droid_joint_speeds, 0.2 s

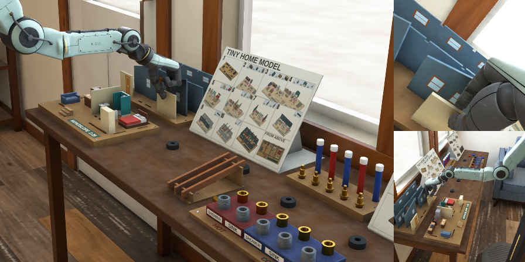R joints -62 23 64 -2 -41 3, 387 617 80, 8 14 -99, 49 86 16, 0, tips 19 44 149, 22 66 151, 8 52 89, -13 48 79. Torso joints 785. Base. Camera 1340 -1194 721, -39 85 -36, 91 42 2

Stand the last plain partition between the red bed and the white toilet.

[0.00, -0.01, 0.02, 0.00, -0.01, 0.00, 1.00, 0.002, 0.030, -0.008, 0.007, -0.027, -0.008, 0.000, 0.000, -0.018, 0.000, 0.000, -0.015, 0.000, 0.000, 0.000, 0.00]
